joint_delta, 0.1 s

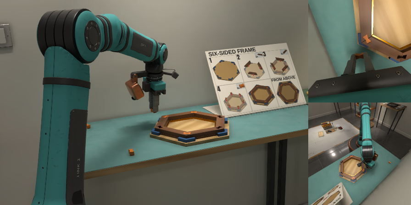R joints 25 13 93 8 67 -139, 745 -294 74, 15 6 -99, -92 -35 -16, 23. Camera -580 -197 455, 96 -7 -26, -9 -99 -6

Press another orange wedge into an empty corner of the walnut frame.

R560514481498508466477
